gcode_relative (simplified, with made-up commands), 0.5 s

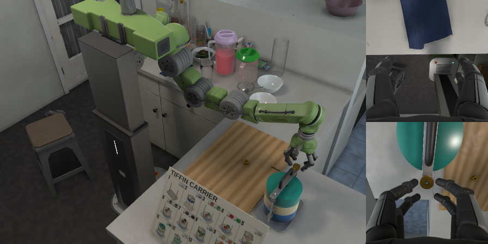R 147 -779 202, -1 0 -100, -9 100 0, 34, tips 18 -25 147, 18 26 147, -18 23 146, -18 -23 147. L 459 263 151, 0 0 -100, 0 -100 0, 126, tips 18 74 147, 18 -74 147, -18 -74 147, -18 74 147. Base. Camera -818 -1088 1253, 54 52 -66, 66 -75 -5

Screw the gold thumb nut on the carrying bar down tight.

T1 G91 G1 X0.6 Y-0.2 Z0.0 A-0.2 B-0.1 C-0.2 S28.1
T1 M100 (thumb) 0.0 4.4 0.1
T1 M100 (index) 0.0 -4.3 0.1
T1 M100 (middle) 0.0 -5.4 0.1
T1 M100 (ring) 0.0 5.2 -0.9
